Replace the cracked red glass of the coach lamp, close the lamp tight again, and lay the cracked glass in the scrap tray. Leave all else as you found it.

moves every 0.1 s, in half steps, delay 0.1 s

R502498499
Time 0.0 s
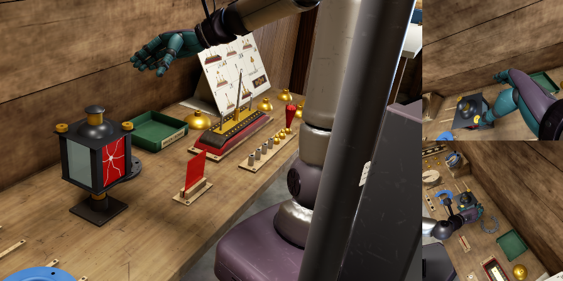C528 R467580492438561451441506581096t515488623i521606624m504606625r487607622l472604602e551513424

R502504499
R502516499e500518500
R502534499e500536500
R502552499e500552502
R502564499e499556506
R502564499e499556504
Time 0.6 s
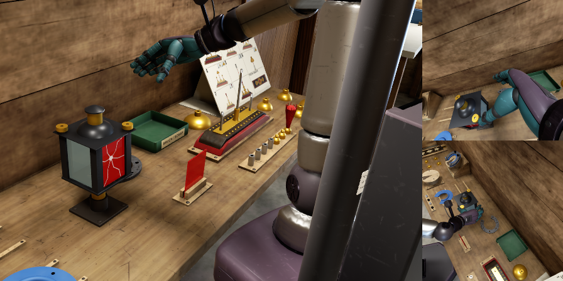C528 R467586492438561450441506581096t515488623i521606624m504606625r487607622l472604602e551519425

R502560500e499556504
R500556500e500556502
R500554498e500556500
R502550499e500556498
R502540499e502554492
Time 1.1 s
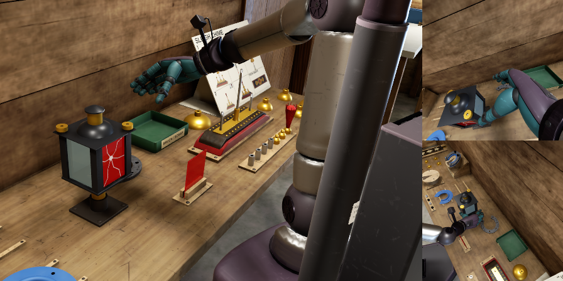C528 R467599492438561450441506581096t515488623i521606624m504606625r487607622l472604602e551531425

hold
hold
hold
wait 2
Ri499500500m500493500r500499500
Ri497500500m500467494r500480501l501492504
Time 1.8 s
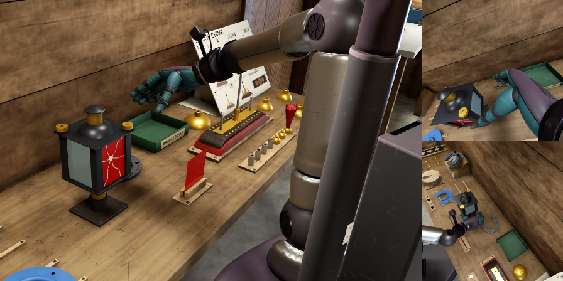C528 R467603492438561451441506581096t515488623i521606624m504605625r487606622l472604602e551535424

Ri495500500m501445473r501448487l503463506
Ri495500500m502450457r502438457l507439486
Rm502473461r502459447l506447460
Rr502487461l504474456
Rm500498493r501499488l500497474
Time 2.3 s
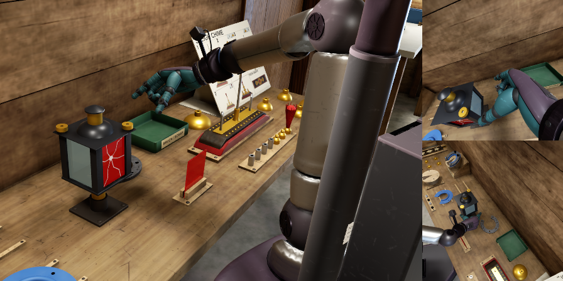C528 R467603492438561450441506581072t515488623i515605624m506545582r489540575l479539579e551535424

Rm500499495r500500498l500500492
Rm500500496r500500498l501500498
Rr500500496l501500496
Rr500500498l501500498
Rr500500499l500500498
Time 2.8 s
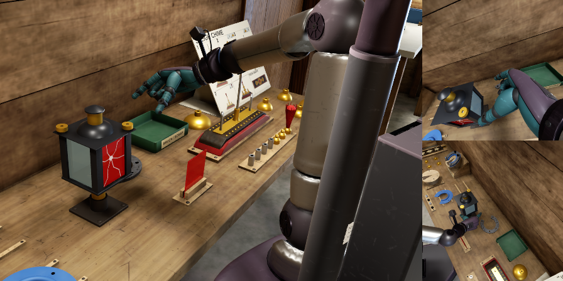C528 R467603492438561451441506581072t515488623i515605624m506544575r490540567l479539561e551535424

R500496492503502495500t500510502i500484502
R495492478509510482500t500512502i500483502
R488484464513516470500t500513501i500485501
R484480455517520463500t500510500i500489500
R483478453518522461500t500509500i500490500
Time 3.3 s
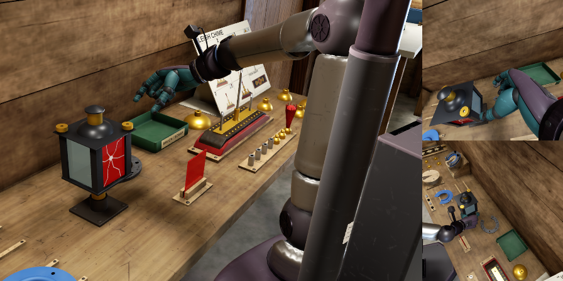C528 R466602489443569456446509584049t515501625i515587626m506544575r490540566l479539560e553534416

R482478454520524460500t500510500i500489500
R482478454520524460500t500509500i500490500
R482478456520524460500t500508500i500495500
R482478456520522460500t500509500i500497500
R482480456520522460500t500501499i500495499
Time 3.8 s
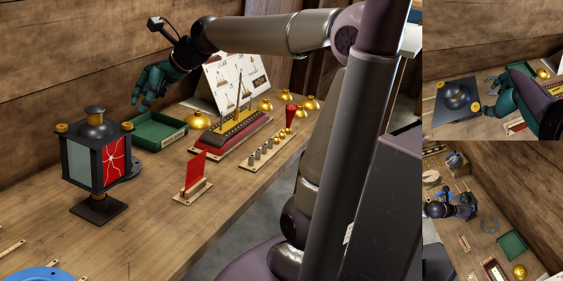C528 R463599480460588474463510592029t515515625i515574626m506544575r490540566l479539560e557535406

R481480458521524458500t501516497i502479495m500500498r500500498l500501498
R481482460521524458500t500503499i500496499m500500499r500500499l500500499
R484490465520524460500t501518497i502488497m500500498r500500498l500500498
R486500472520524460500t500496501i499512502m500500501r500500501l500500501
R490512481517522463500
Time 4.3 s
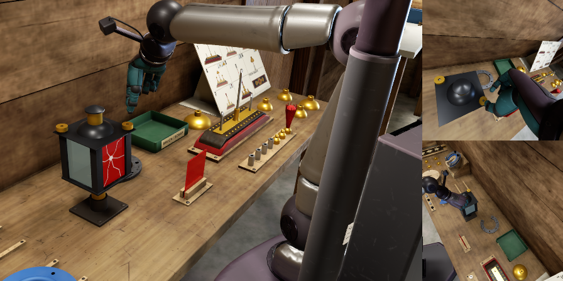C528 R460597472487599493482505598008t516530623i517561623m506544573r490540565l478539559e554534412

R492524490515516473500t499491502
R497526495510510484500
R500520498
hold
hold
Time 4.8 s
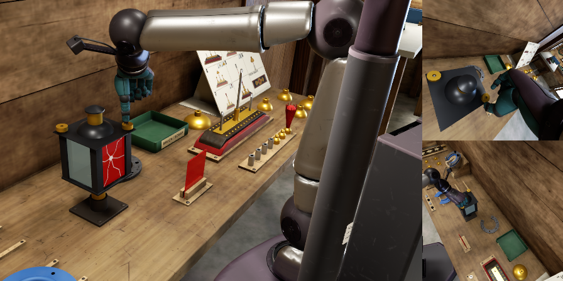C528 R459601471500600500490499599022t515521625i516572625m506544574r490540566l478539560e549535420

hold
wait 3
R506498499
hold
hold
hold
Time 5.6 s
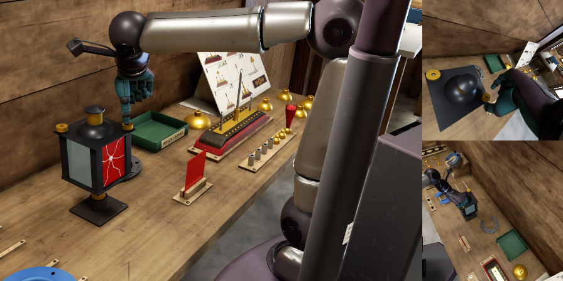C528 R459601471500600501490499599022t515521625i516572625m506544574r490540566l478539560e550535419

hold
R504512501
R504524501
R506532501
R506530499
R506520499
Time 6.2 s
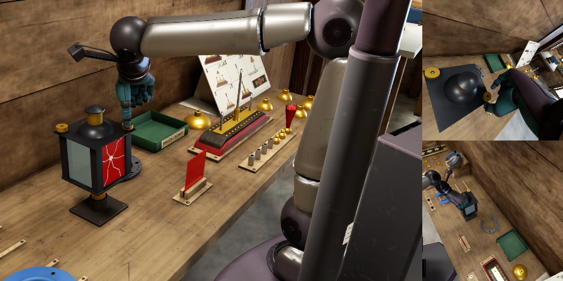C528 R460604471500600501490499599022t515521625i516572625m506544574r490540566l478539560e549535420

hold
hold
R502500500
R502500500
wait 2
R502500500t500508499i500496500
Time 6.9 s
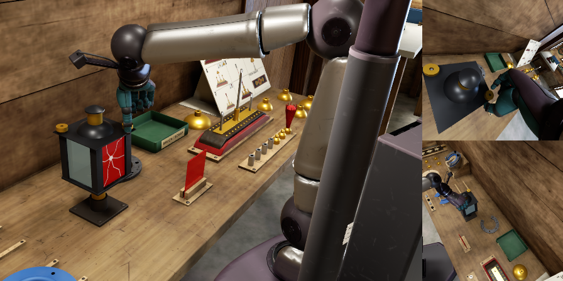C528 R460607471500600501490499599022t515521625i516572625m506544574r490540566l478539560e549535420

R500500502
hold
Rt500504500i499496500
R502500500t500498500
Ri499496500
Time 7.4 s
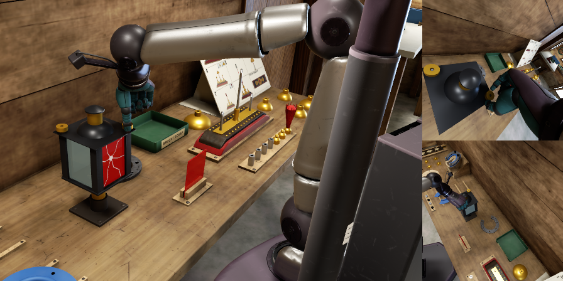C528 R459607471500600501490499599014t515526624i515567625m506544574r490540566l478539560e549535420

Ri500495500
hold
Ri500495500
Rt500502500i500498500
R502498499500494500500t501507499i501493498m500500499r500500499l501500499
R502498499500482500500t501514497i502487495m500500497r500500497l501500497
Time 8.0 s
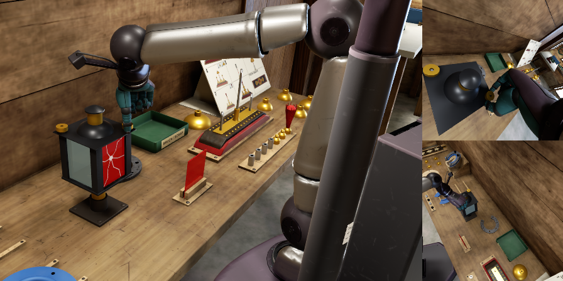C528 R459607471500600501488499599011t515527624i515562625m506544573r490540565l479539559e549535420

R504498499500468500500t501509498i502491497
R502498499500458500500t501510498i502490497m500500497r500500497l501500497
R502498500500452500500i502489497m500500497r500500497l501500497
R502498500500452500500t500510498m500500497r500500497
R504498501500452502500i501488496m500500497r500500497l500500498
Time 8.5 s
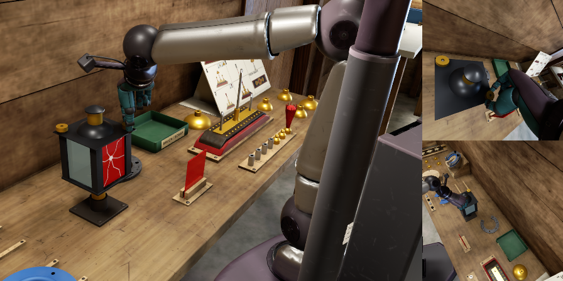C528 R459607471500600500460500592010t515528624i516562625m506544569r490540560l479539555e553534415

R502498499500452502500t500511497m500500497r500500497l500500498
R504498499500450502500i502487496m500500497l500500498
R502498499500450500500t500513497i502486496m500500497r500501498l500501498
R504498501500452500500t501514496i503483494m500500497
R504498501500452500500t501516495i503481493m500501498
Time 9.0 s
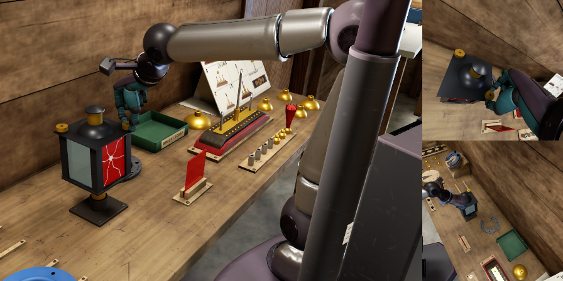C528 R459607471500600500434500575010t515528624i515562625m506544564r491540557l479540552e555534411

R504498501500454500500m500501498r499501499l500501499
R504498499500466500500
Rr499501499l500501499
hold
hold
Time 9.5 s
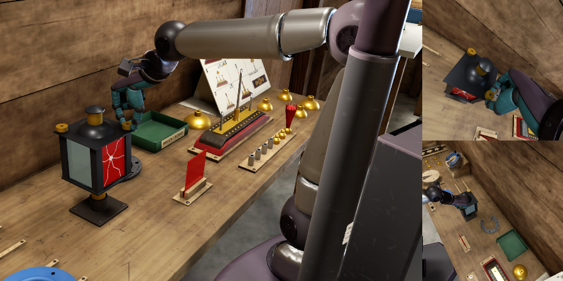C528 R459607471500600500420500559010t515529624i515562625m506545562r490541556l478541551e556534410

Rr500502499
hold
Rt501504499i501496499m500500501r500499501l500500501
R502498499500500500500t500496500i500504500m500500502r500498503l500499502
Rt500495500i500504500m500500503
Rr500499503l501499502
Rt500498500m500500502
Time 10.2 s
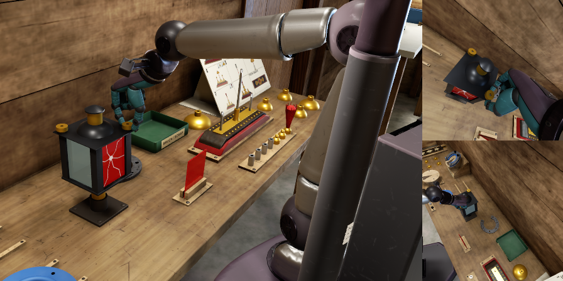C528 R459607471500600500419500559016t516524624i515566625m506545565r490541559l478540553e556534410

Rm500500502r500500502l501500502
Rt500501500i500499500
Rt500505499i500495499m500500502r500500501
Rt500511498i501490498r500500501
Rt501513498i502487498l500500501
Rt498511498i502488497
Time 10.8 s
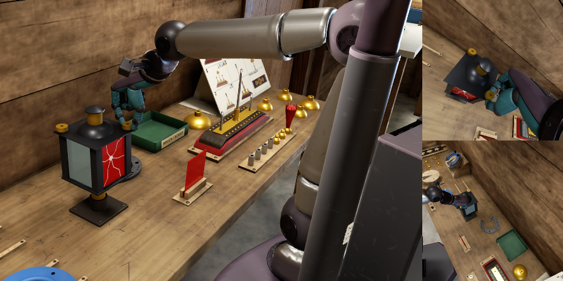C528 R459607471500600500419500559010t516529623i515563625m507545568r490541561l479540555e555534410

Rm500500501r500500501
Rt497511498i503488497
R504500501t497511498i504488497
Rt497512498i505487497
Rt497513497i504487496
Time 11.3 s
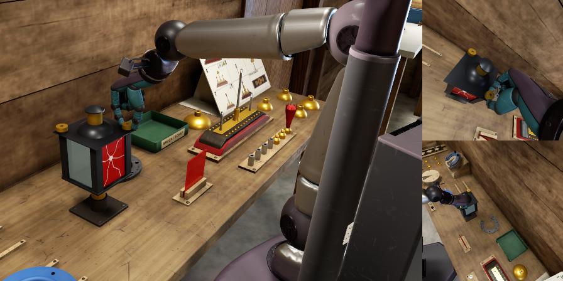C528 R459607471500600500419500559008t509531624i522562626m507545569r490541562l478540556e556534410

Rt498513498i503486496
Rt499513498i501486496
hold
Rt497501500i502497499
Rt495498500i503500499
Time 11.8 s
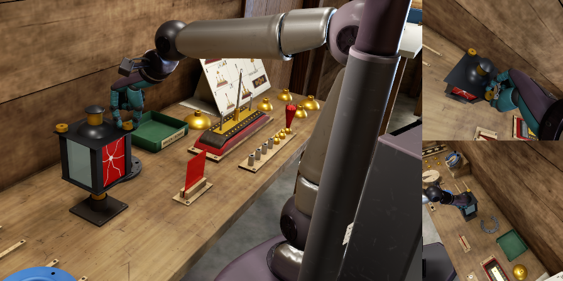C528 R459607471500600500419500559002t503535624i528559626m507545569r490541562l478540556e556534410

Rt495497500i503501500
Rt500495500i499504500
Rt507492500i493506500
Rt513492500i488507500
Rt513494500i487504500
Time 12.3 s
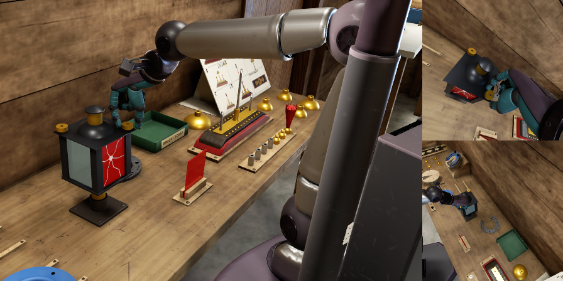C528 R460607471500600500419500559015t510526624i521566626m507545569r490541562l478540556e556534410

Rt509501499i492498499
Rt504508499i497492499
Rt502512498i501488498
Rt499511498i502488497
Rt498510498
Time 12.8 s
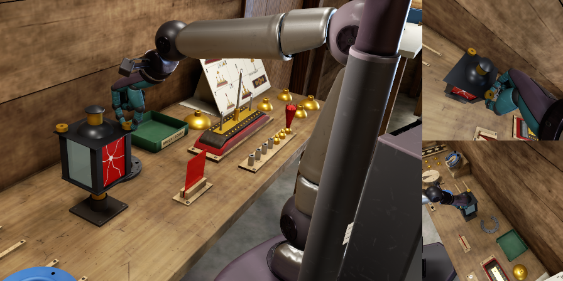C528 R460607471500600500419500559009t515529624i516563625m507545569r490541562l478540556e556534410

Rt497510498i502489497
Rt497511498i503488497
Rt497511498i504488497
Rt497512498i505487497
Rt497513498
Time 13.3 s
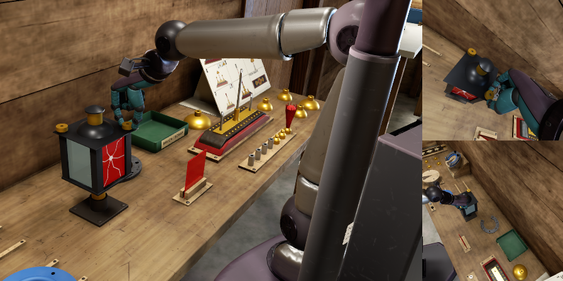C528 R459607471500600500419500559007t510531624i522562626m507545569r490541562l478540556e556534410

Rt498513498i502486496
Ri500486496
Rt496501500i502496499
Rt496498500i503499499
Rt495497500i503501499
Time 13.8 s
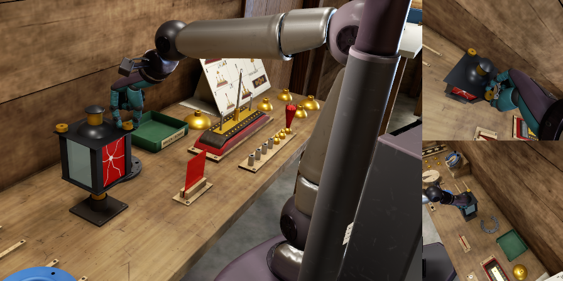C528 R459607471500600500419500559003t502534624i529559626m507545569r490541562l478540556e556534410

Rt498496500i501502500
Rt504493500i495505500
Rt511492500i489506500
Rt514494500i487505500
Rt510498500i490501500
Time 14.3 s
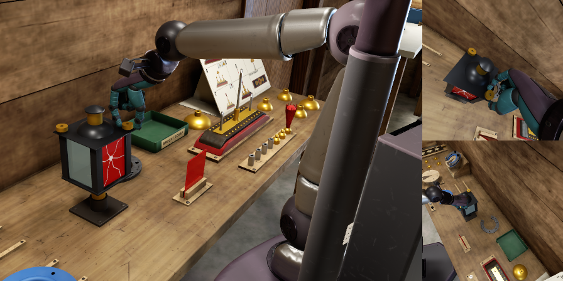C528 R460607471500600500419500559015t510526624i520566625m507545569r490541562l478540556e556534410

Rt506505499i496495499
Rt503511498i500489498
Rt501513497i501487497m500500501
Rt498510498
Ri502488497
Rt498510498i504488497
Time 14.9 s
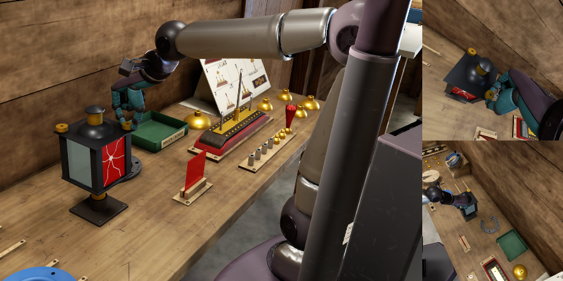C528 R459607471500600500419500559009t514530624i515563625m507545570r490541562l478540556e555534410

Rt497511498i505488497
Rt496512498
Ri503487496
Rt498513498i503486496
Rt499513498i502485496
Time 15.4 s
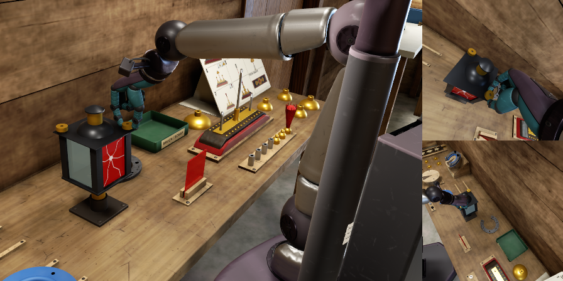C528 R459607471500600500419500559006t508532624i523562626m507545570r490541562l478540556e556534410

Rt500512498
Rt496500500i502497500
Rt495497500i503500500
Rt496496500i502502499
Rt501494500i497504499
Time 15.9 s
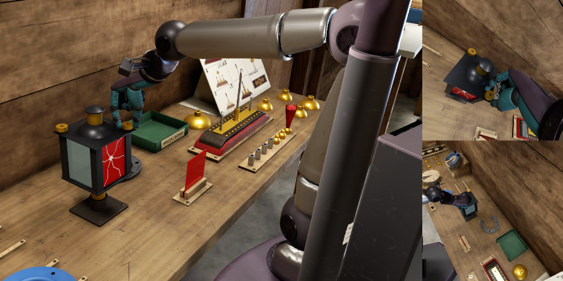C528 R459607471500600500419500559003t501534624i531559626m507545570r490541562l478540556e556534410

Rt508492500i491507500
Rt513493500i487506500
Rt512496500i488502500
Rt508502499i494497499
Rt504508498i498491498
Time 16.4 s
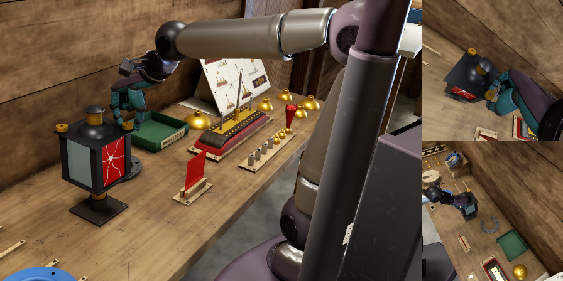C528 R460607471500600500419500559015t513525624i517566625m507545570r490541562l478540556e556534410

Rt502512498i501488498
Rt499510498i502488497
Rt498510498i502488497
Rt498510498i503488497
Rt497510498i503488497
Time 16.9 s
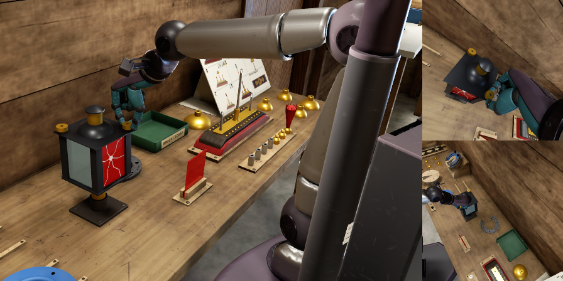C528 R459607471500600500419500559009t514530624i517563626m507545570r490541562l478540556e555534410

Rt496511498i504487497
Rt496512498i504487496
Rt497513498i503486496
Rt499513498i502486496
Rt500512498i500486496
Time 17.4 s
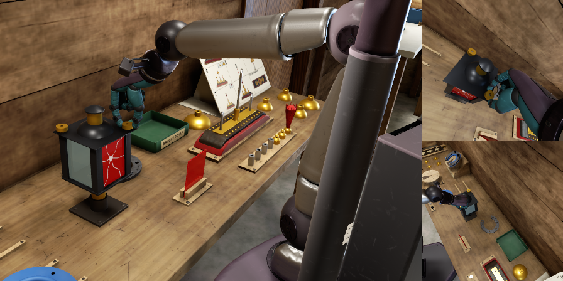C528 R459607471500600500419500559004t506533624i526561626m507545570r490541562l478540556e556534410

Rt496501500i502496499
Rt495498500i503499499
Rt495497500i503500499
Rt499495500i500502500
Rt506493500i494506500
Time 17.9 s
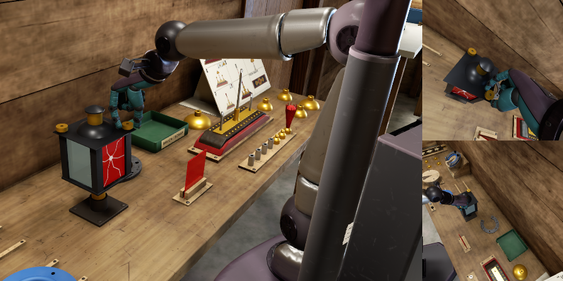C528 R460607471500600500419500559007t500531624i530561625m507545570r490541562l478540556e555534410

Rt512492500i488507500
Rt514494500i487505500
Rt509499500i491500500
Rt505506499i496493499
Rt502512498i500488498
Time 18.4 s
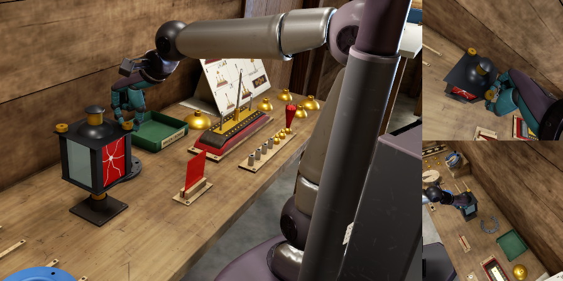C528 R459607471500600500419500559011t515528624i516564625m507545570r490541562l478540556e556534410

Rt501512498i501487498
Rt498510498i502488497
Ri503488497
Rt497510497i504488496
Rt497511497i504488496
Rt496512498i504487496
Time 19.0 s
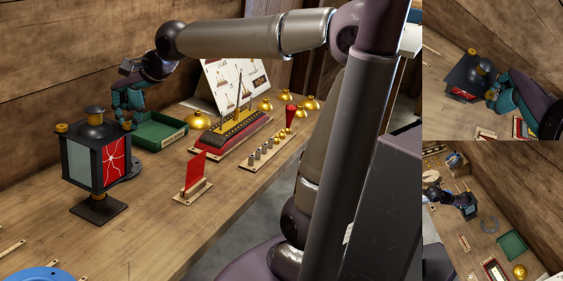C528 R459607471500600500419500559009t512530624i519563626m507545570r490541562l478540556e555534410

Rt497513498i503486496
Rt498513498i502486496
Rt499513498i500486496
Ri499486496
Rt496500500i503497499
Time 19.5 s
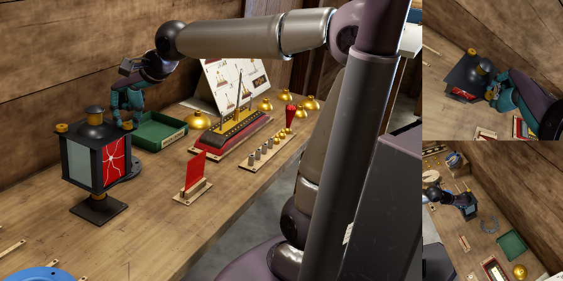C528 R459607471500600500419500559003t504535624i527560626m507545570r490541562l478540556e556534410

Rt495497500i504500499
Rt497495500i502502500
Rt502493500i496505500
Rt509492500i490507500
Rt514493500i487506500
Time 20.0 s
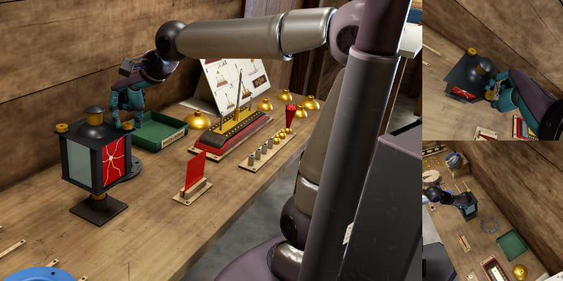C528 R460607471500600500419500559009t502530624i528563625m507545570r490541562l478540556e556534410

Rt512497500i489502500
Rt507503499i494496499
Rt503510498i499490498
Rt501513498i501487498
Rt498510498i501488497
